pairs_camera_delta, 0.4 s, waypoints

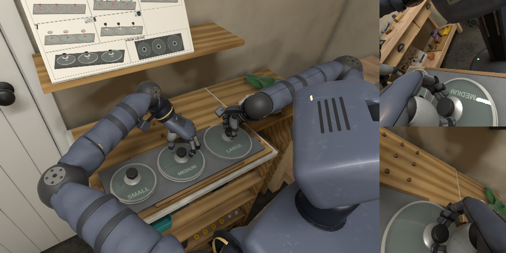R 144 16 859, -5 73 68, -18 -68 71, 36, tips 15 21 124, 24 72 126, 6 72 125, -10 41 59, -22 40 53. L -26 81 777, -5 73 68, -98 -18 12, 37, tips 16 -21 125, 24 -73 126, 7 -73 126, -10 -40 59, -21 -40 54. Base. Camera 671, 5 -73 -68

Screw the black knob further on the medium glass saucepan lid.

R: position x=-1 y=+0 z=-1 rotation rx=+0.2 ry=-2.9 rz=-2.7 grip=+1 thumb thumb_x=+0 thumb_y=+0 thumb_z=+0 index index_x=+0 index_y=+0 index_z=+0 middle middle_x=+0 middle_y=+0 middle_z=+0 ring ring_x=+0 ring_y=-1 ring_z=+6 little little_x=+1 little_y=-1 little_z=+5 | L: position x=+0 y=-2 z=-2 rotation rx=+0.0 ry=-0.1 rz=+0.0 thumb thumb_x=+0 thumb_y=+0 thumb_z=+0 index index_x=+0 index_y=-1 index_z=+0 middle middle_x=+0 middle_y=-1 middle_z=+0 ring ring_x=+0 ring_y=+0 ring_z=+5 little little_x=+0 little_y=+0 little_z=+3 | base forward=+0 left=+0 turn_left=+0.0
